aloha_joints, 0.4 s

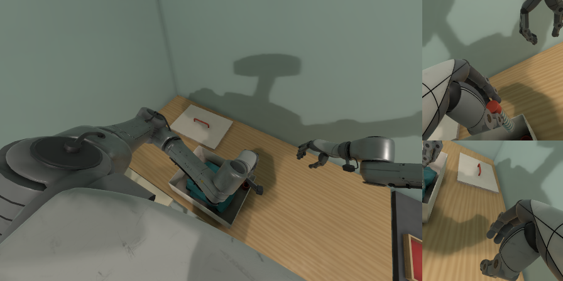R joints 85 55 -128 101 39 3 52, 605 -173 200, -9 5 -99, 50 86 0, 37, tips 14 24 134, 25 78 135, 6 78 135, -11 78 132. L joints 44 36 -95 129 -11 -92 111, 455 25 204, 19 -15 -97, -98 -1 -19, 17, tips 15 -32 135, 25 -65 136, 6 -66 136, -11 -60 131. Torso joints 903. Base. Head 28 54. Camera 121 33 812, 52 28 -81, 47 -88 0
[0.764, 0.629, -1.661, 2.243, -0.184, -1.608, 1.929, 0.17, 0.015, -0.032, 0.135, 0.025, -0.065, 0.136, 0.006, -0.066, 0.136, -0.011, -0.060, 0.131, 1.486, 0.955, -2.239, 1.770, 0.687, 0.060, 0.906, 0.36, 0.014, 0.024, 0.134, 0.025, 0.078, 0.135, 0.006, 0.078, 0.135, -0.011, 0.078, 0.132, 0.903, 0.000, 0.000, 0.000, 0.489, 0.943]

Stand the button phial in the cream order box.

[0.764, 0.609, -1.668, 2.225, -0.186, -1.591, 1.917, 0.02, 0.015, -0.040, 0.133, 0.024, -0.060, 0.134, 0.006, -0.063, 0.134, -0.011, -0.060, 0.131, 1.486, 0.955, -2.239, 1.770, 0.687, 0.060, 0.906, 0.37, 0.014, 0.024, 0.134, 0.024, 0.078, 0.136, 0.007, 0.078, 0.135, -0.011, 0.078, 0.132, 0.903, 0.000, 0.000, -0.001, 0.488, 0.943]
